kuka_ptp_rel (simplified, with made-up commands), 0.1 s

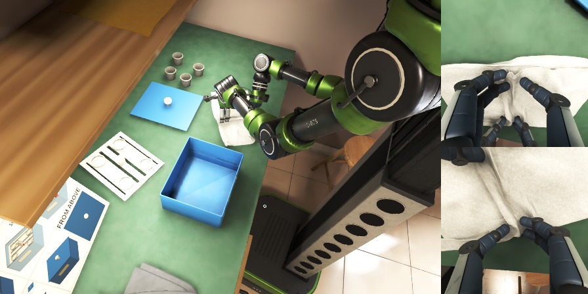R joints 11 -8 90 36 -101 58, 381 -210 17, 5 3 -100, 35 -94 -2, 19, tips 0 -17 144, 12 17 146, -12 22 145. L joints -39 19 57 23 -40 149, 482 -148 17, -5 -3 -100, 53 -85 0, 18, tips 0 17 144, 12 -21 145, -12 -14 146. Torso joints 760. Base. Camera 183 618 934, 21 -54 -81, -88 -47 9

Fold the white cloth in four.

R: PTP_REL {A1 0.01, A2 0.06, A3 -0.07, A4 0.00, A5 -0.01, A6 -0.01}
R: GRIP(45.7)
R: SET_index({index_x 0.0, index_y 2.0, index_z 0.2})
R: SET_middle({middle_x 0.0, middle_y 1.2, middle_z 0.2})
L: PTP_REL {A1 0.01, A2 0.07, A3 -0.12, A4 0.03, A5 0.02, A6 -0.04}
L: GRIP(48.7)
L: SET_thumb({thumb_x 0.0, thumb_y 1.9, thumb_z 0.2})
L: SET_index({index_x 0.0, index_y -1.5, index_z 0.2})
L: SET_middle({middle_x 0.0, middle_y -5.3, middle_z 0.3})
